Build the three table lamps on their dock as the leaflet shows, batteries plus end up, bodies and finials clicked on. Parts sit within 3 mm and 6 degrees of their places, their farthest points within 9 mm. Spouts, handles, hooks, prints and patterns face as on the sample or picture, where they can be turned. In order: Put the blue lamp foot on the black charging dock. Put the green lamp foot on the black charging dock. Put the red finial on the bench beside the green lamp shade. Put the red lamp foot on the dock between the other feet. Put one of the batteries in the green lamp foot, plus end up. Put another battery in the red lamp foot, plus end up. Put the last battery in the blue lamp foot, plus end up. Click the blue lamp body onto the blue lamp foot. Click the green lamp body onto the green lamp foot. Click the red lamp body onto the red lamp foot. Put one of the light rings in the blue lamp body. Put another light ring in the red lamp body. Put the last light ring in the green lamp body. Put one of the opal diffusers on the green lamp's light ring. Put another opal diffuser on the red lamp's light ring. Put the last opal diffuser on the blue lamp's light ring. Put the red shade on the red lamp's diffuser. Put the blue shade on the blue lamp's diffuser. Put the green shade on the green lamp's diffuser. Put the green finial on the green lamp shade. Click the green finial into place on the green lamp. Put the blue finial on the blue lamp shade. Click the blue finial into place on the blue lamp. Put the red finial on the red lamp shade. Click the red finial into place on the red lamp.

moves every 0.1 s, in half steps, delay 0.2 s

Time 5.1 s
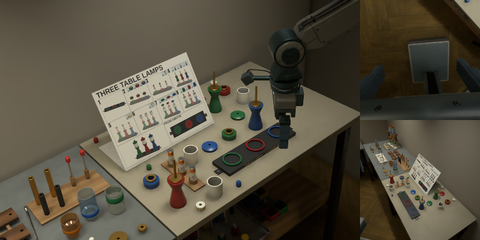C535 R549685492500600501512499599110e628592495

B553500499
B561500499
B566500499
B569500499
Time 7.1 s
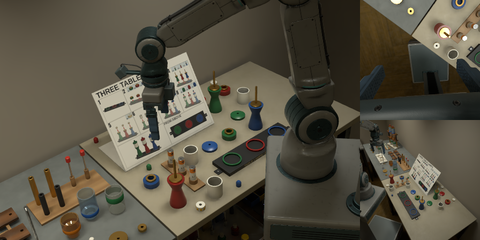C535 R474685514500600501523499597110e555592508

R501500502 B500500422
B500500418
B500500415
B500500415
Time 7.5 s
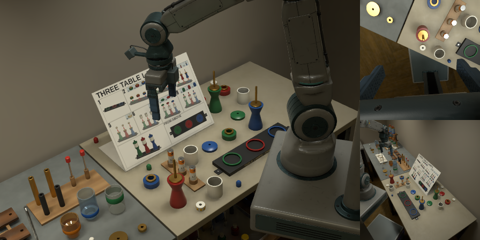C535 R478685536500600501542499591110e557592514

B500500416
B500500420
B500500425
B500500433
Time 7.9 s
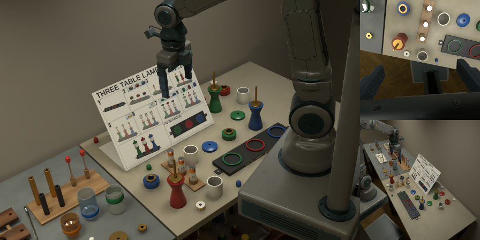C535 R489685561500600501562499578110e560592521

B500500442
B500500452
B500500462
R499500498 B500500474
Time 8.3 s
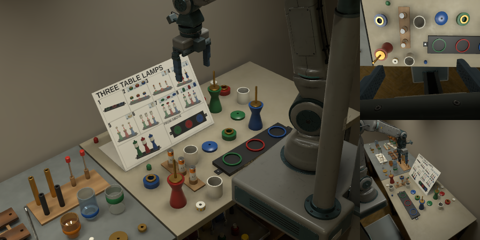C535 R502685578500600500575499566110e563592526

B500500487
hold
hold
hold
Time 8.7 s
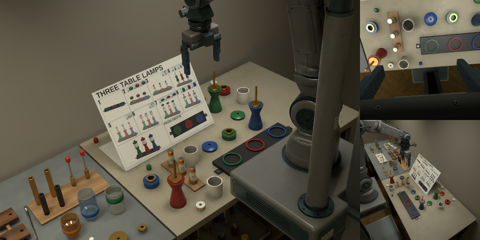C535 R507685583500600500580499561110e564592527

R500500500
hold
hold
hold
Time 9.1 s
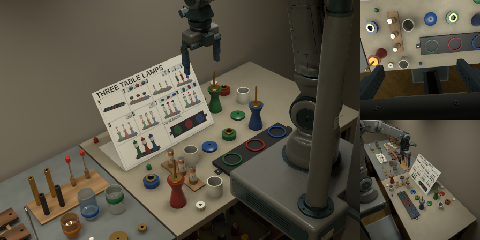C535 R506685583501600501579499561110e564592527

R492502494
R481508490500500500466
R466534480
R453564476
R445586471
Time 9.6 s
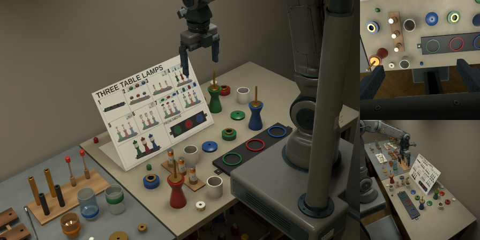C535 R504686582501600501579499561083e562593528

R440594468
R441596466
R439596466
R439596466
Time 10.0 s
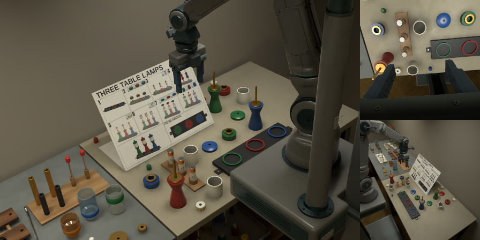C535 R492704576501600501579499561076e549597533

R440596468
R439594466
R439594466
R441596466499500503500
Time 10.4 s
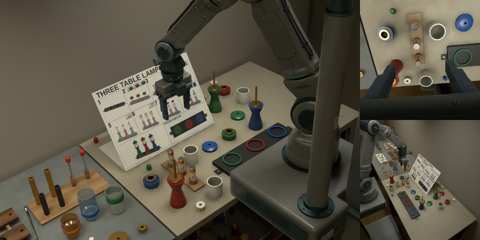C535 R480724569501600501579499561076e532605537

R442596467
R443596469
R445598471
R453596474
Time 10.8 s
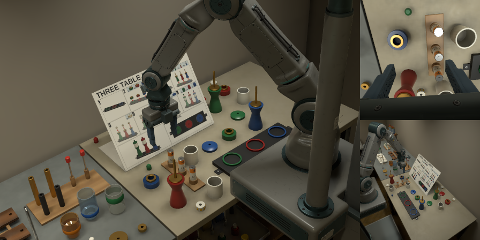C535 R468743562500600500579500561076e516618539

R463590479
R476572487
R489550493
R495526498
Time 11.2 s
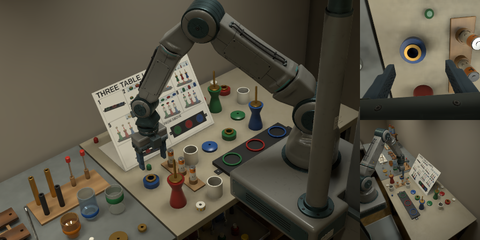C535 R459762557500600500579500561076e503632540

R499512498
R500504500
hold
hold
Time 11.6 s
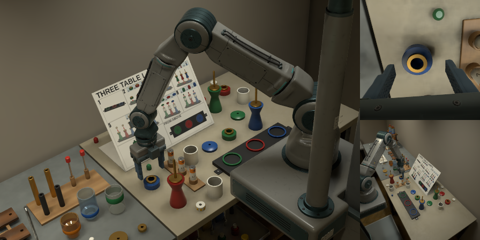C535 R458768557500600500579500561076e501634540

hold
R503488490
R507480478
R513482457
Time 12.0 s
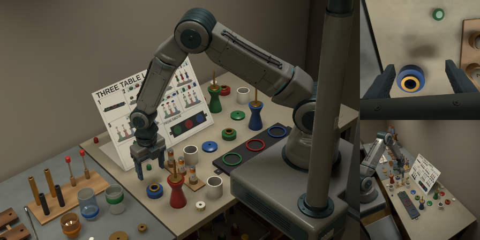C535 R458767556500600500579500561076e502634540

R516496443
R516508448
R511516464
R505514485
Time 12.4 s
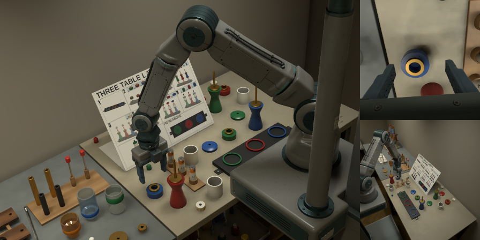C535 R460766547500600500579500561076e502631533

R502510495
hold
hold
hold
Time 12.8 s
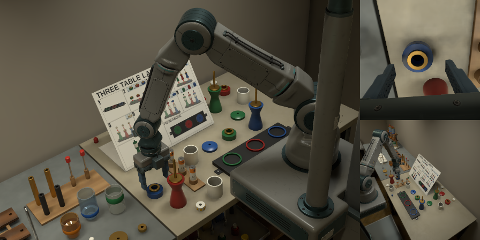C535 R461768545500600500579500561076e501632532

R496518501
R492534501
R494544500
R496538499
R500526500
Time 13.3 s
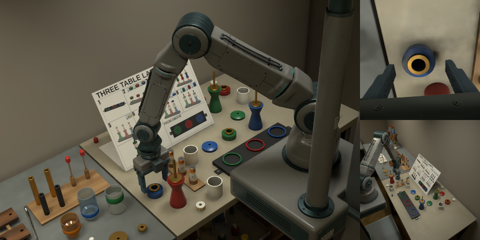C535 R460773545500600500579500561076e498636533

R500512500
hold
hold
R500500500500500500473
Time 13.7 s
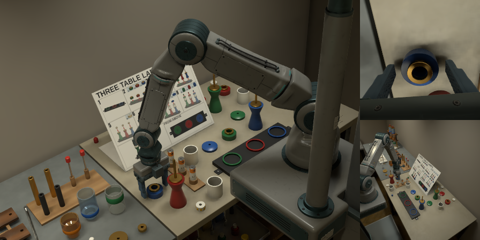C535 R460777545500600500579500561076e497639534

hold
hold
R500500500500500500496
hold
hold
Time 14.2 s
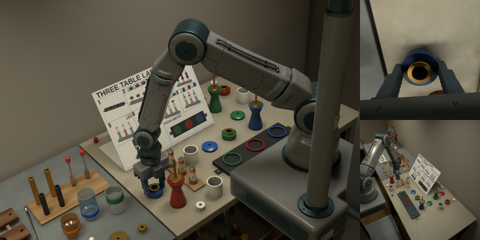C535 R460777545500600500579500561052e497639533

R503480501
R505456502
R519426510
R535410522
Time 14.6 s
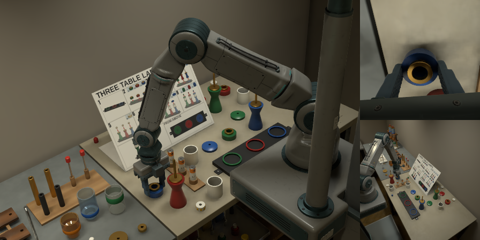C535 R460773545500600500579500561051e499636533

R557412535
R575428544
R588448552
R594462556
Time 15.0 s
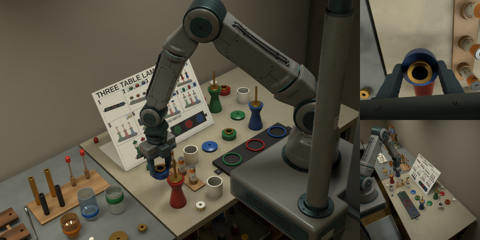C535 R471757551499600500579500561051e511621536

R597474559
R600484560
R600492560
R602498560
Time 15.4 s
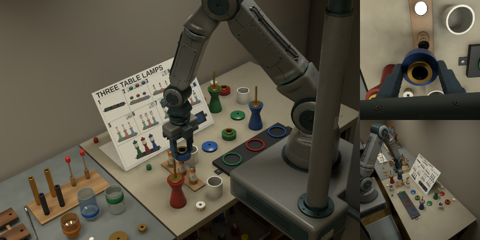C535 R490751562499600500579501561051e524613544

R602502560
R602506560
R600508560
R600510560
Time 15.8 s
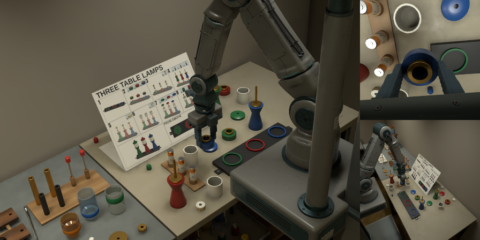C535 R511751574499600500579501561051e535610554

R600510560
R602512560
R602510560
R600510560
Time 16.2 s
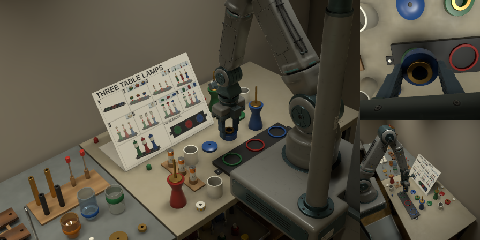C535 R532754586500600499579501561051e547611566

R600510560
R600512560502500499500
R600514560
R599518558
